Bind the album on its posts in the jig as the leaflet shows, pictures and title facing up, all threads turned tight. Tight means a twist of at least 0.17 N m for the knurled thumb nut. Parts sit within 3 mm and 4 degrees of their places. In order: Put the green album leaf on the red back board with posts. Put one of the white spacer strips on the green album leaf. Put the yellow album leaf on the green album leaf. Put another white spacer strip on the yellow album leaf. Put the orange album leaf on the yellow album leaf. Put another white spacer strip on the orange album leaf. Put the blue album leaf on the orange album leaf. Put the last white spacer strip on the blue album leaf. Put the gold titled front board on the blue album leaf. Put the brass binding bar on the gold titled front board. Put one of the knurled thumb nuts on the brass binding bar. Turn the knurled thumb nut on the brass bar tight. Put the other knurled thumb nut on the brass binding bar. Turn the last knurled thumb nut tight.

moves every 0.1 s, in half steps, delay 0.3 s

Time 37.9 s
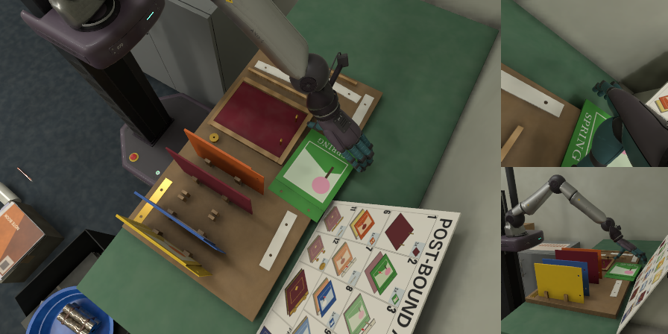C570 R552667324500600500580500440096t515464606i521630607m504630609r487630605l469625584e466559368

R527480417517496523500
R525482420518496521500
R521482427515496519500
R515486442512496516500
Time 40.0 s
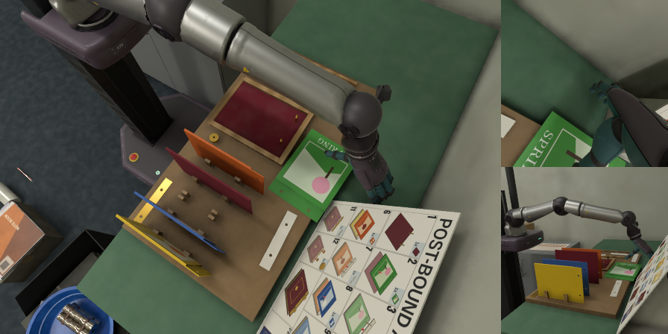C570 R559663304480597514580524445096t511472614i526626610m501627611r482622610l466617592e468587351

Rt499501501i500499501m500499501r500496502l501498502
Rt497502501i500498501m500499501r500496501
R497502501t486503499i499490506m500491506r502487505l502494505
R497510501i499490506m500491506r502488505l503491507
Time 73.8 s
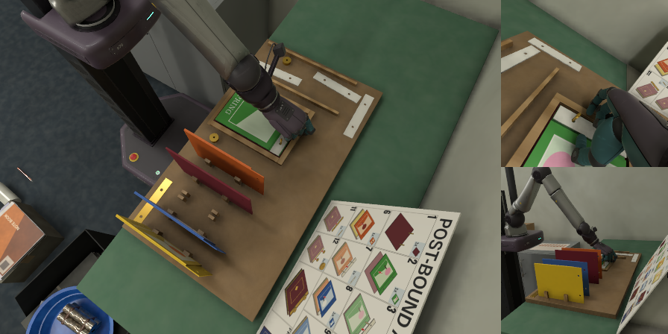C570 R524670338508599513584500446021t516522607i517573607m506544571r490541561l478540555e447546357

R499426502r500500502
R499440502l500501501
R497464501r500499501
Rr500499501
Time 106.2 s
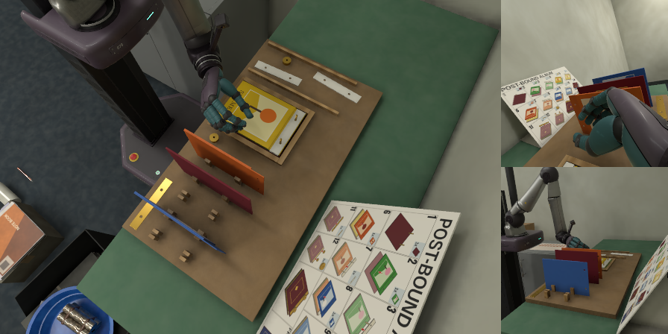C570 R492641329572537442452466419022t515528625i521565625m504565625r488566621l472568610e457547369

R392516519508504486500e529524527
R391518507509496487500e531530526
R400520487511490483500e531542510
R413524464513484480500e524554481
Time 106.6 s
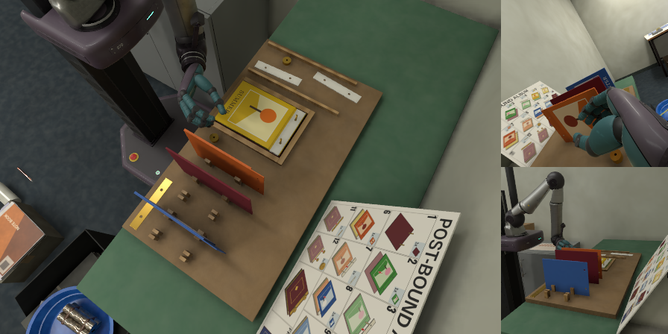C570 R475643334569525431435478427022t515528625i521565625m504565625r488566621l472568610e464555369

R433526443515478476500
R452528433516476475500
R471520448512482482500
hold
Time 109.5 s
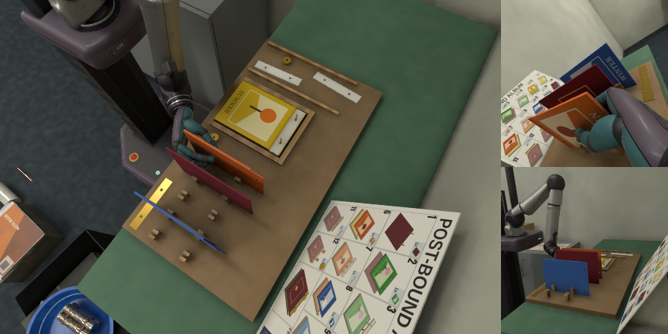C570 R475650311583518447446500416006t515537624i521557625m504558625r488558621l472558610e464558365

Rt500500499m500495500r499500500
Rt500507498i500497499m500500499r500499499l500498499
Rt501513497i500494499m500500499r500498499
Rt501517495i500492498m500499498
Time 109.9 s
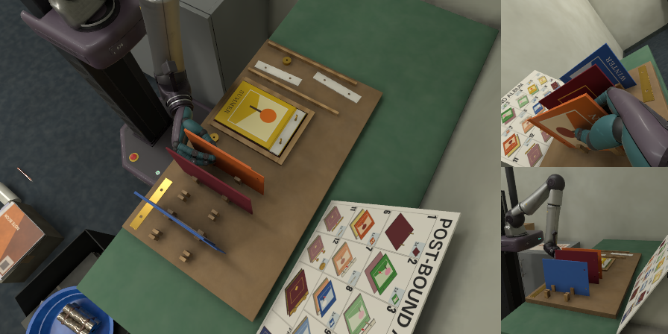C570 R475650311583518447446500416003t515536625i521554625m504554625r488553622l472553610e464558365

Rt501515495l501499500
Ri499492497m500497499r501497499
Rl501498499
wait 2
R497484501e496486512
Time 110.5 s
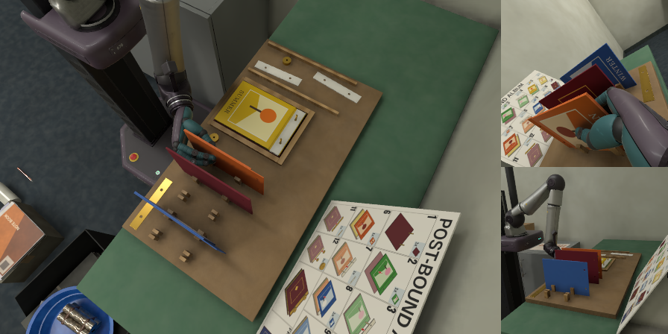C570 R475650311583518447446500416001t515538625i521553625m504554625r488554622l472553609e464559365

R497462501
R497442501
R497434501
R497442501
hold
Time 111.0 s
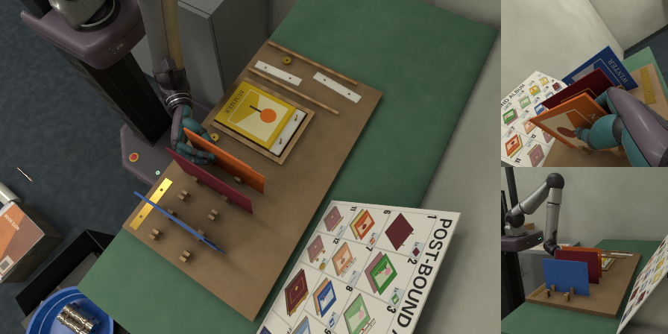C570 R475647311583518447446500416001t515538625i521553625m504554625r488554622l472553609e464557366

R498482499
R498494499i499490497
hold
hold
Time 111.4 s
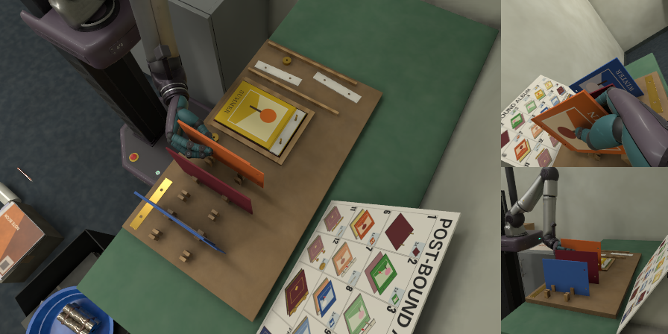C570 R475639311583518447446500416000t515538625i521554626m504554625r488552622l473552609e457547370

R508496523517502489500
R521496545538504480500
R533494570557506470500
R540494583568508466500
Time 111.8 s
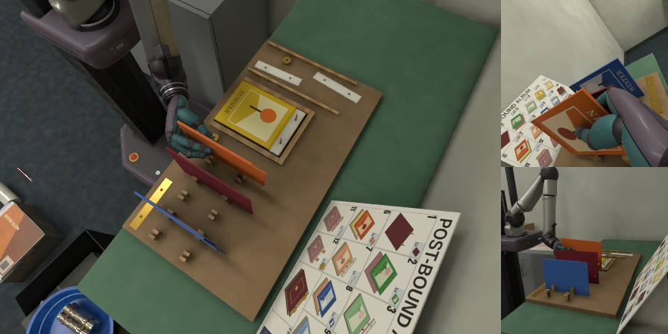C570 R475638311583518447446501416000t515538625i521554626m504554625r488552622l473552609e457546371

R543494589575508463500
R545494590575508461500
R545494590575508461500
R545496590575508461500
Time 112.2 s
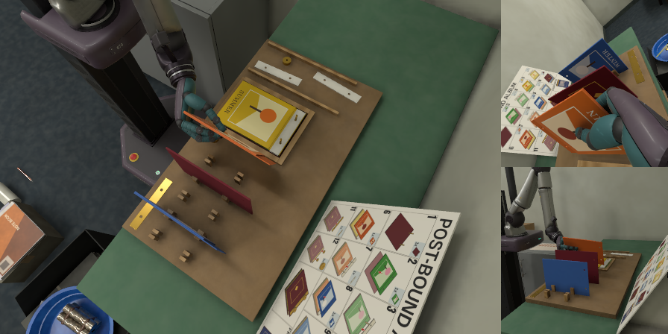C570 R481638322584520449445535424000t515538625i521554626m504554625r488552622l473552609e447535375

R544502587575508463500
R540512581574508465500
R530526566567506468500t501513495i499489495m501499499r500499500
R522540548560506469500
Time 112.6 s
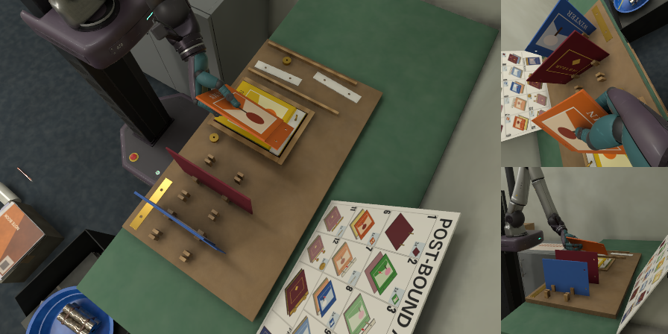C570 R489638337586522454455574450000t515538625i521554626m504554625r488552622l473552609e433525382

R511554526555506470500
R503560511550506475500
R499546502537504481500
hold
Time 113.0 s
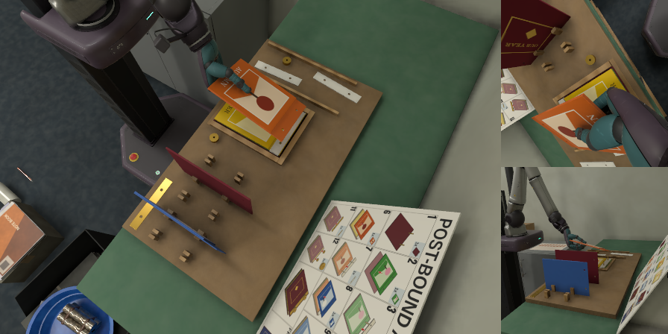C570 R494642347588522458469594483001t515538624i520553625m505554625r488553622l473552609e427523380

hold
hold
hold
hold
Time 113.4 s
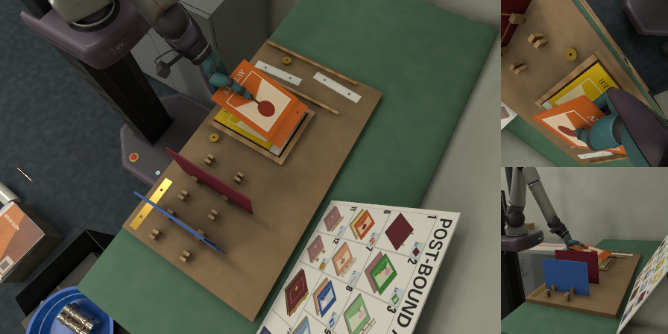C570 R495649348589521460478598503001t515538624i520553625m505554625r488553622l473552609e426528365

R496512498506500494500
R495522497512500491500
R494526499
R496522500
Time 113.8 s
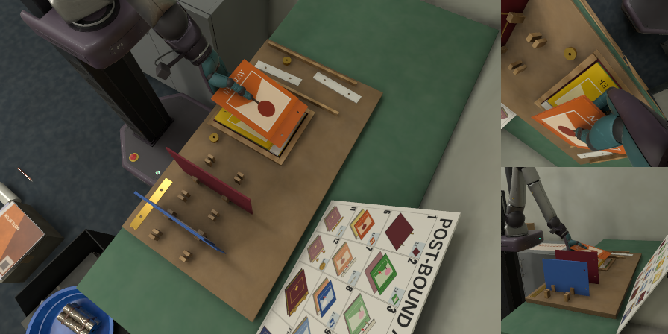C570 R495649348589521461479598503001t515538624i520553625m505554625r488553622l473552609e426529364

R497518501
R497518501
R497522501
R497524501502500501500e518520483
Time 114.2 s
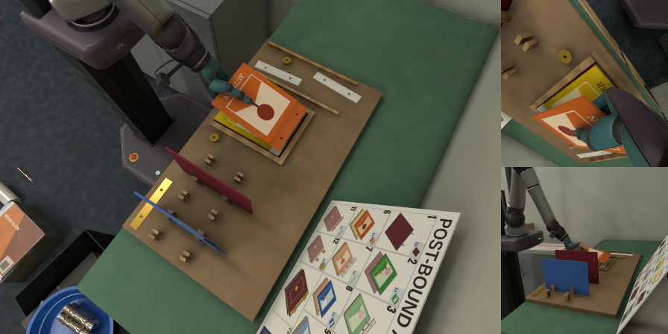C570 R494653348590519461482598508001t515538624i520553625m505554625r488553622l473552609e425533356

R497518501t501513496m499500500r500498499e515514490
hold
hold
hold
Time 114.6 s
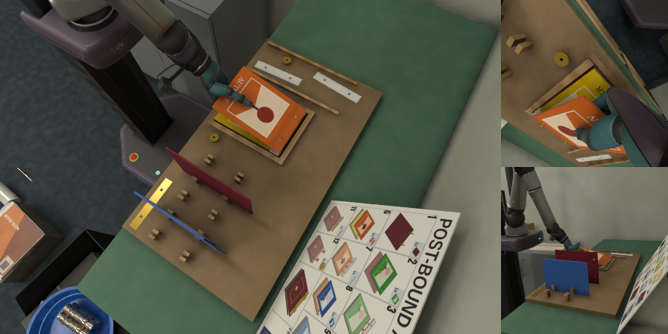C570 R494657348590520462482598509001t515538624i520553625m505554625r488553622l473552609e427537352

R484500509505500512500t501510497i500493497
R470502518511500526500t500503499i500498499r500499500
R459504526514500537500t500499500i500501500m500501500r500501500l500501500
R452506531517500541500t500497500i500503500m500504500r500503500l500503500
R453504532518500542500t500496500i500505500m500506500r500505500l499504500
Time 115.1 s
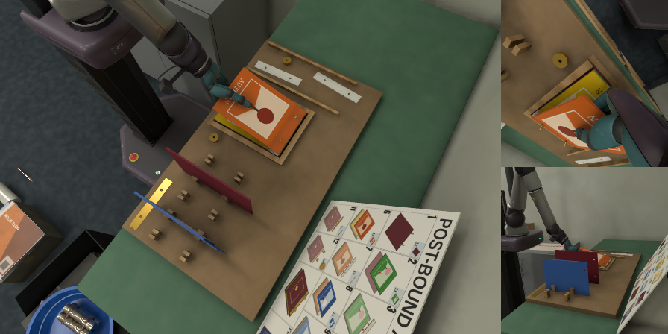C570 R494658348590521462481598510001t515537625i520553625m504554625r488552622l473552609e428537353

R457502529519500540500r500505500l500502500
R462498529515500531500m500502500l500502500
R462496529511500522500l500502500
R458494527l500502499
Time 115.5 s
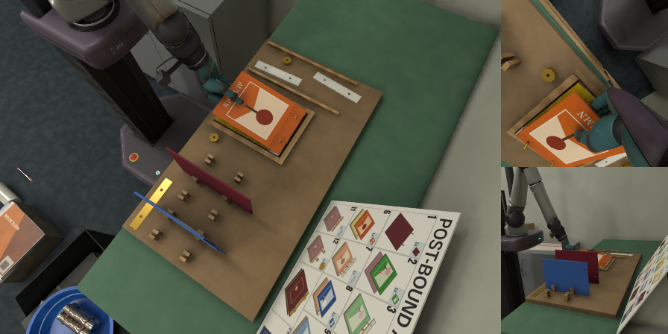C570 R486660352583543465460590517008t515534625i520556625m504557624r487555622l472555609e429529367

R457490525l500501500
R462474520
R471458516i499501500r500501500l500501500
R481462510t500501500i500501500m500501501r500502500l500504500
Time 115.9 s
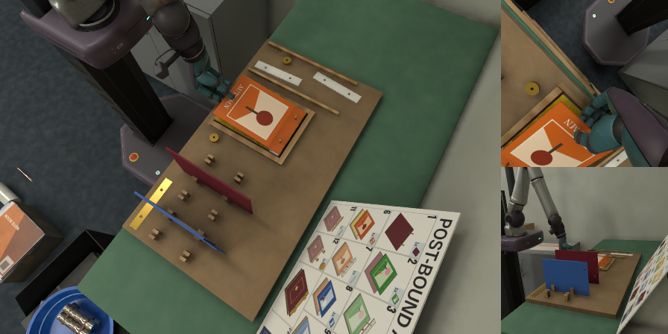C570 R480660357575558469447582523012t515532625i520559625m504559624r487559622l472558609e431524382

R490476506
Ri501501500
Rl500501500
hold
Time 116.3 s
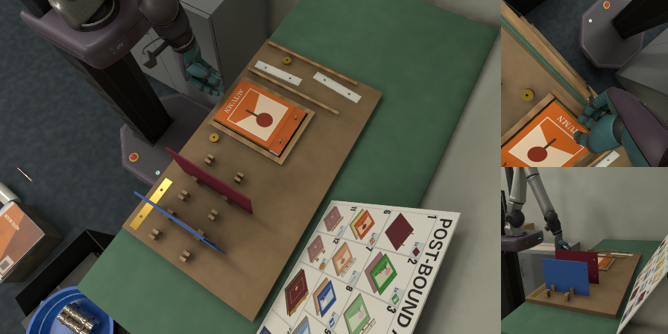C570 R475655360575558469447581524013t515532625i520560625m504559625r487560622l472560609e425521389

hold
Rt500499500i500502501
Rt500490502i500513503m501493494r500496497l500499500
Rt500474502i498529502m502482475r502483483l504489494
Rt500463499i495537498m502483459r503477462l508476477
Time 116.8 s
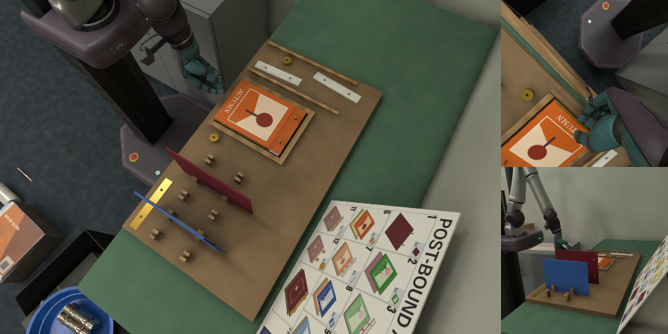C570 R475654361575558469447581524013t515533625i521561626m504560625r487561622l472562609e424520391

Rt501466496i495530495m502494462r501486458l506479462
Rt500479496m501500479r500499467l502490463
Rm500500493r500503483l500499478
Rt500497499m500501495r500502494
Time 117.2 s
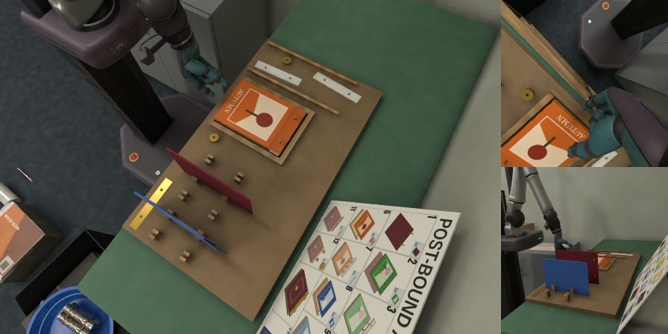C570 R475654361575558469447581524051t515502626i517596627m506541590r489538592l479542593e424520391

Rr500500498
R501500503508506498500t500511501i499489500m500501498r500500498l500501496
R508500507524516493500t500517501
R517502511540526485500t500515501i500489500
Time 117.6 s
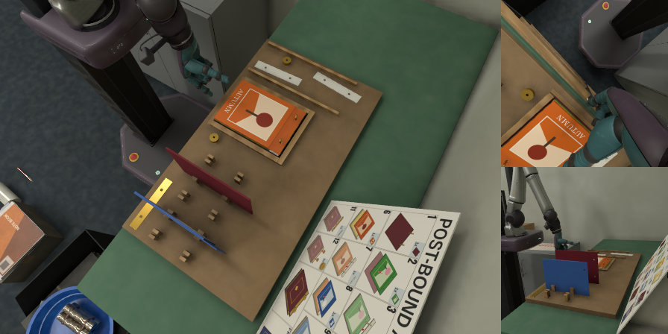C570 R475654361575558469447581524070t515488623i516602625m506543575r490541568l479538563e424520391

R527502517558538481500t500513500i500490500
R537500520571546477500t500514500i500488500
R553498528582556474500t500513500i500489500
R566498538589568473500t500511500i500489500
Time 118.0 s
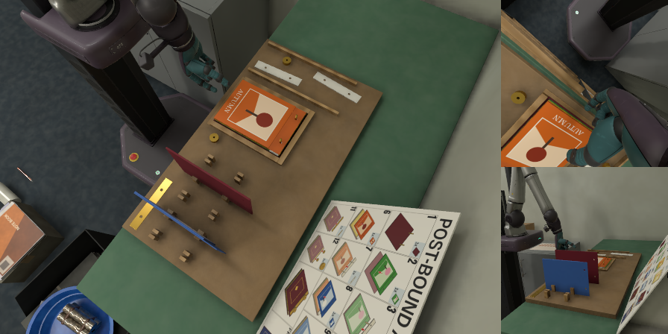C570 R476655362574559469453579540047t515504624i515589625m506544574r490541566l478539559e422520385

R573498542577572480500t500509500i500488500
R573498542553568490500t500508500i500494500e509536432
R570498542532562499500t500502500i500495500e511530449
R565500544521560507500t500503500
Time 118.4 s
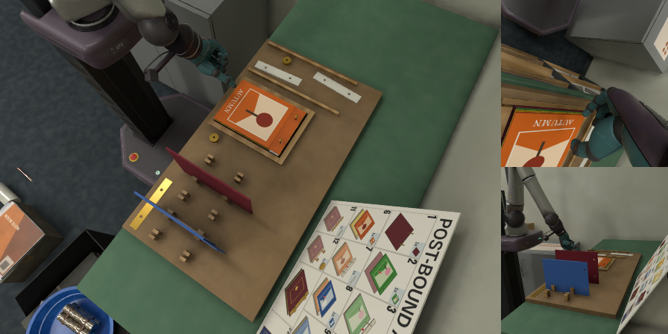C570 R485656367573563472483555582024t515520624i515574626m506544574r490541566l479539559e419524369

R564502546522556519500t501503499i501493499m500500499
R569504549525554529500t500502499i500497499m500500499
R576502545530554537500t500501500i500501500m500500501
R577502539537550541500m500500501
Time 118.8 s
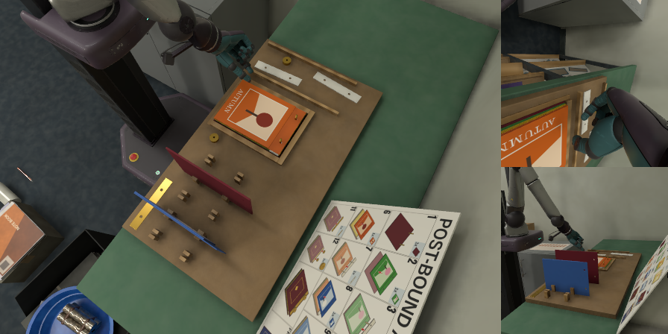C570 R496656373561569461516538591016t515525624i515568626m506544574r490541566l478539559e422530360

R569502533548542542500
R560506528560534544500
R547510518566528542500
R534520509563522539500
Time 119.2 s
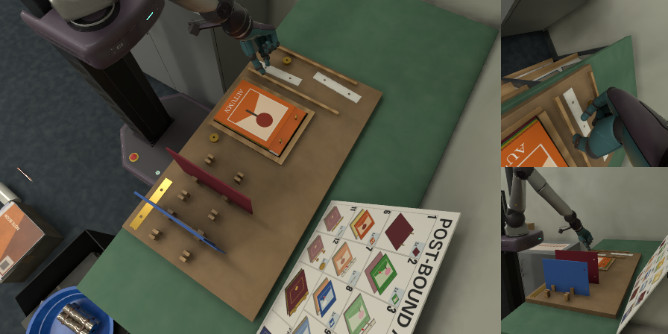C570 R508658380533586460536528589014t515527624i515567625m506543575r490541566l479539559e427540348

R519522503552518530500
R506516501533510520500
hold
R499502502
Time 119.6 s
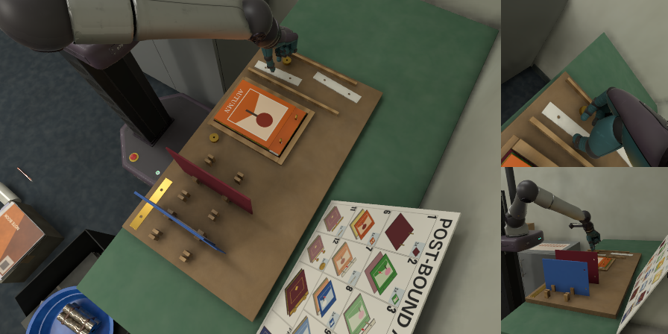C570 R515661384506599490547506588014t515527624i515567626m506543575r490541566l479539559e430567328

hold
hold
R498514499
R499526497
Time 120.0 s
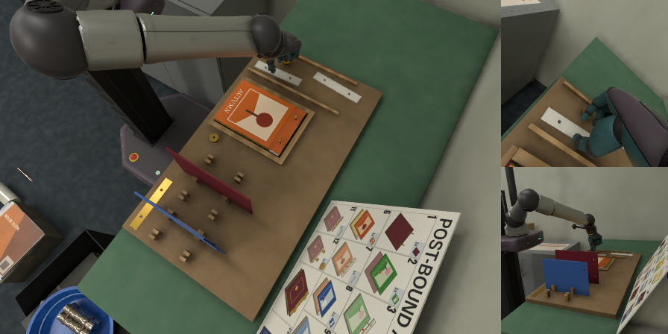C570 R515662384500600500549500587014t515527624i515567626m506543575r490541566l478539559e430576324

R499532497
R498530499500502500500
hold
hold
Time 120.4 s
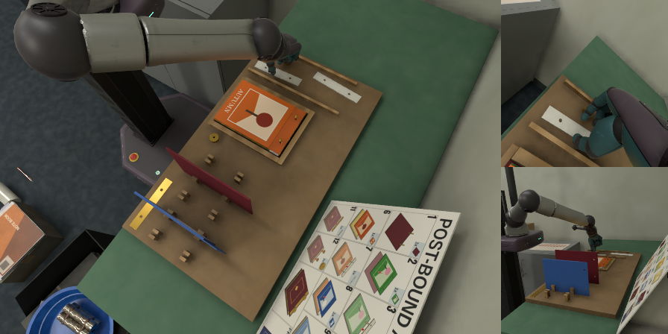C570 R515665384500600500549500587014t515527624i515567626m506543575r490541566l478539559e431577324

R497502501
hold
hold
Rt500505500i500495500
hold
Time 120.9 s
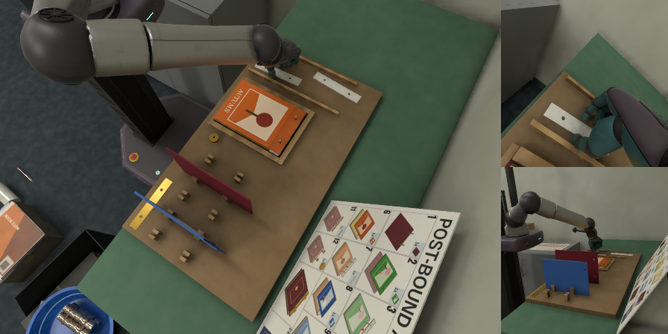C570 R515667384500600500550500587014t515527624i515567625m506543575r490541566l478539559e432579324

Rt500505500i500495500
Rt500504500i501493500
Rt500504500i501493499
Rt500504500i501491499
Rt500505500i501495499
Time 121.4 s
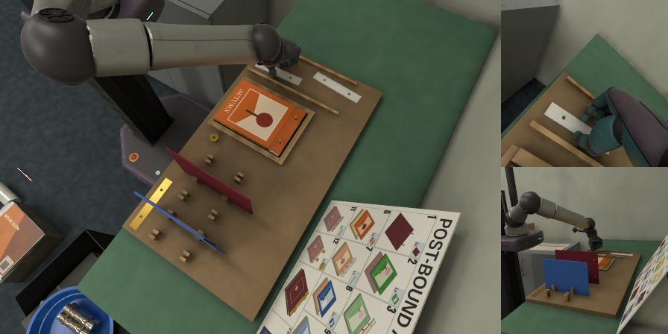C570 R515667384500600501550499587008t515532624i515565626m506543575r490541566l478539559e432579324

R496504498i500496499
Rt499506500
Rt500506499
Rt500507499
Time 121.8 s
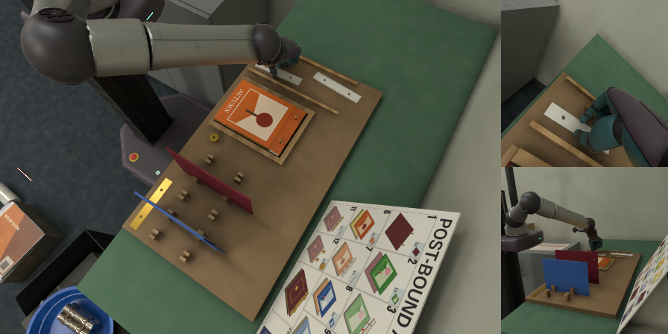C570 R515667384500600500550500587003t515535625i516562626m506543575r490541566l479539559e432579324

Rt500505499i501494499m500500499
Rt501509497i502490497m500500497r500500498l500501498
Rr500500497l501500497
Rm500500497r500500497l501501497
Rm500500497r500500497l501501498
Rm500500497r500500497l500500498
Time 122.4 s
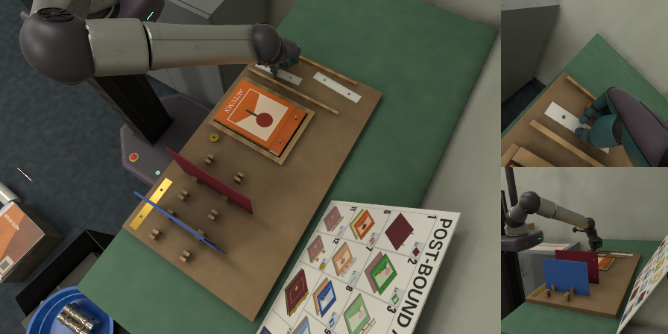C570 R515667384500600500550500587000t515538625i516561626m506544573r490541565l478539559e432579324

Rm500500497r500500497l500500498
hold
Rm500500497r500501498l500501498
hold
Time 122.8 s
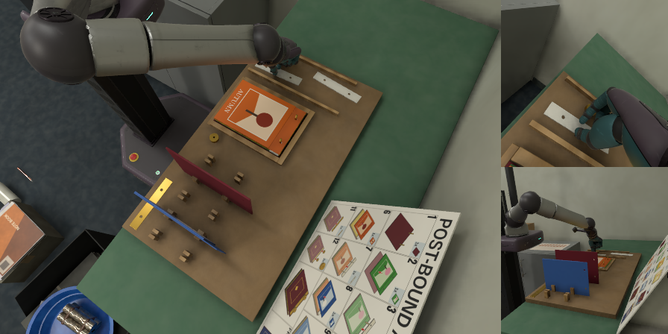C570 R515667384500600500550500587000t516537625i516560626m506544569r490541561l479540556e432579324

R496496500498498499500
R496488500496494498500m500501498r500501498l500501499
R495474502486482488500
R494462506474466477500
R492450507460448465500
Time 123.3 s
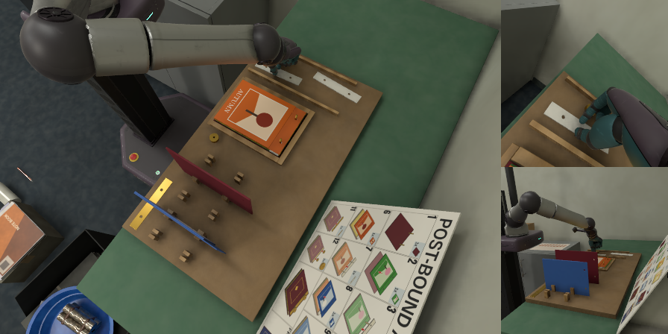C570 R515667384500600500550500587000t516537625i516560626m507544566r490541559l478541553e432579324

R490444506449434459500
R490440497442426455500
R491442488441422454500
R491448475441422454500
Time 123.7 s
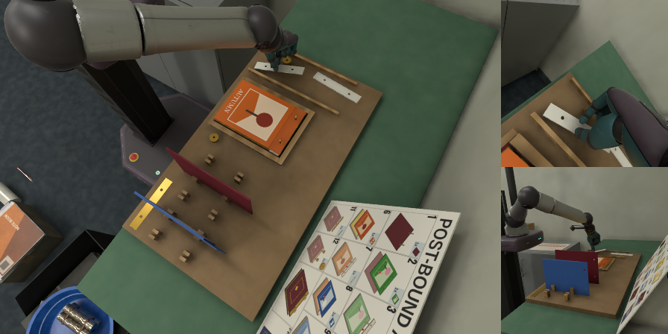C570 R515661384515598486532509594000t515537625i516560626m507545564r490542557l478542552e431573326

R493456462441422454500
R497464451440422456500
R497472442438422455500
R498478436438422455500
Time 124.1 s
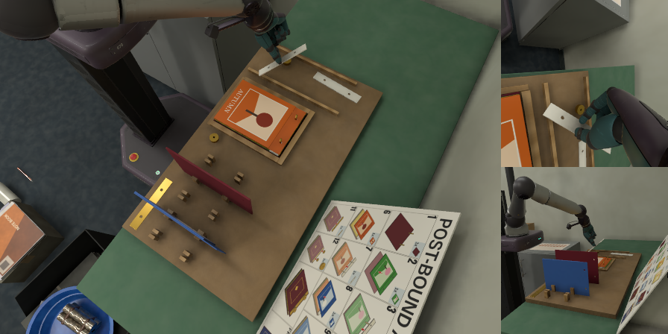C570 R515651381549582469496537593000t516537625i516560626m507545564r490542557l478542552e427562329

R500482432438422455500
R501484430437422457500
R503488431436424459500
R503488431432424461500
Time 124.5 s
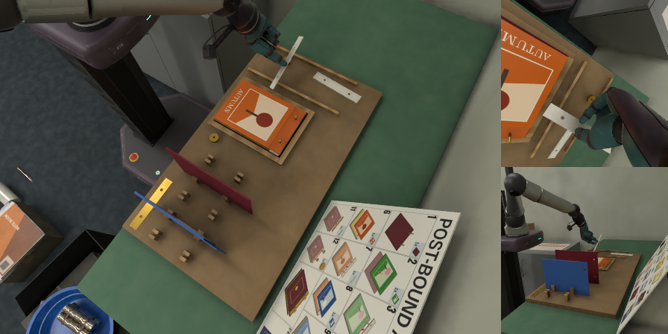C570 R517646372580554474474570566000t515537625i516560626m507545564r490542557l478542552e418558329

R504488429431424463500
R505488432427426467500
R507486431423428470500
R508486434420430475500e472496501
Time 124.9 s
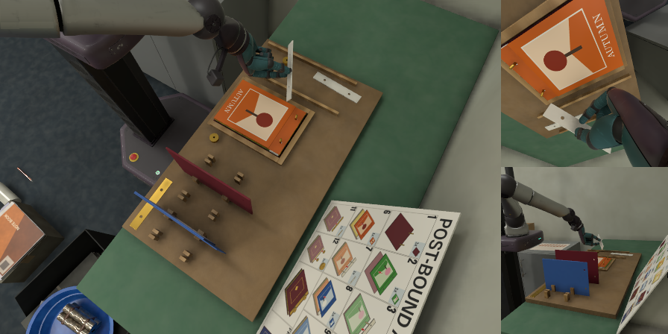C570 R518643361596528499473593523000t515537625i516560626m507545564r490542557l478542552e408560326

R508486434418430479500e481488506
R509488437415432484500
R511488438413434489500
R511492442411436497500e515470519
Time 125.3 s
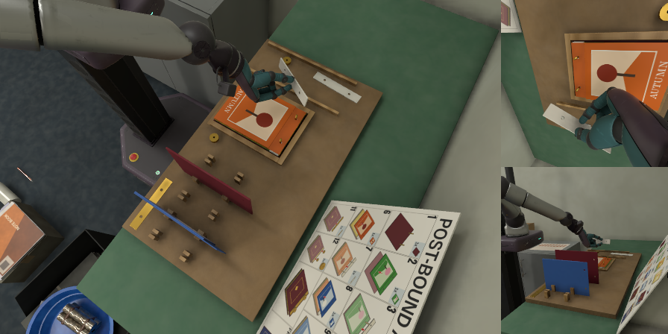C570 R519640351594519529489596473000t515537625i516560626m507545564r490542557l478542552e401561325

R511498447411438504500e522474519
R511508454413438510500
R511514463413436514500
R509524475414434520500
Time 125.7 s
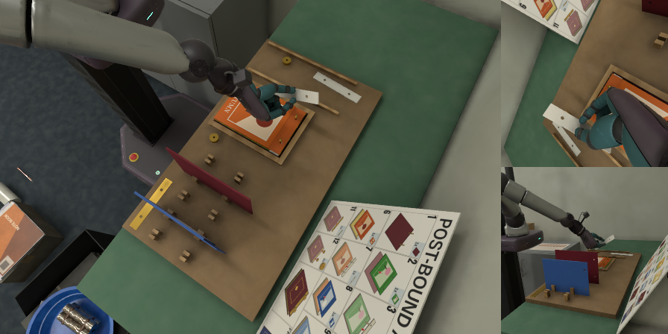C570 R521640342580534550512572431000t515537625i516560626m507545564r490542557l478542552e401557327

R509528487416434525500
R509532496419432529500
R508534502421432532500
R507536504422430535500
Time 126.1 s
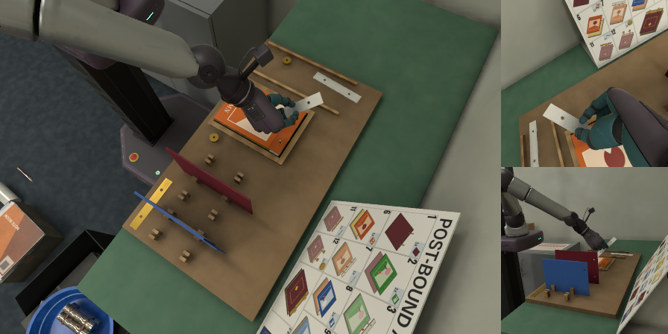C570 R522644336557565551537535414000t515537625i516560626m507545564r490542557l478542552e406554330

R507534508425432537500
R507532508434436535500
R504526509445446530500
R502516505465464519500
